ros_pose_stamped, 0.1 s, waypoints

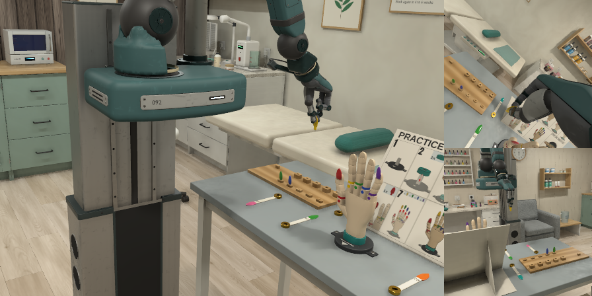R 43 501 301, 0 5 -100, 0 100 5, 0, tips 15 39 124, 17 54 125, 6 44 69. Base. Camera 898 -367 587, -79 52 -31, 54 84 5
pose: {position: {x: 0.0431, y: 0.5012, z: 0.3014}, orientation: {x: -0.001, y: 1.000, z: 0.024, w: 0.001}}
gripper: {position: 0.0000}
thumb: {thumb_x: 0.0151, thumb_y: 0.0392, thumb_z: 0.1240}
index: {index_x: 0.0166, index_y: 0.0539, index_z: 0.1255}
middle: {middle_x: 0.0061, middle_y: 0.0436, middle_z: 0.0688}
base: {forward: 0.0000, left: 0.0000, turn_left: 0.000}

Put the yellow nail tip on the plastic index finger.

pose: {position: {x: 0.0442, y: 0.5012, z: 0.3014}, orientation: {x: -0.001, y: 1.000, z: 0.024, w: 0.000}}
thumb: {thumb_x: 0.0160, thumb_y: 0.0427, thumb_z: 0.1227}
index: {index_x: 0.0173, index_y: 0.0508, index_z: 0.1242}
middle: {middle_x: 0.0061, middle_y: 0.0436, middle_z: 0.0687}
base: {forward: 0.1265, left: -0.0002, turn_left: -0.002}
